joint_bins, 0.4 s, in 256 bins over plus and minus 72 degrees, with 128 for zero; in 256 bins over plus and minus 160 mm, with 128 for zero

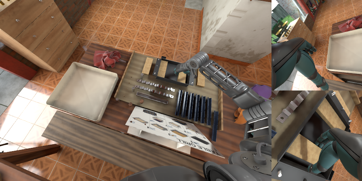R joints 24 63 -33 96 55 -70 -36, 510 -469 911, -4 -56 -83, 60 65 -47, 66, tips 15 7 124, 24 88 126, 6 88 126, -10 40 66. L joints 1 66 37 120 72 -98 15, 422 477 1227, 0 0 -100, -100 0 0, 96, tips 15 12 123, 21 -106 124, 4 -106 125, -13 -107 122. Torso joints 503. Base. Head -15 68. Camera 215 -14 1562, 36 -10 -93, -26 -97 0

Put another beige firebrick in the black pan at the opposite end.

125 132 130 129 131 131 126 171 128 128 128 128 128 128 128 126 127 128 128 128 128 128 128 128 128 128 128 255 128 128 128 128 128 128 128 128 128 128 128 128 128 128 128 128 128 128
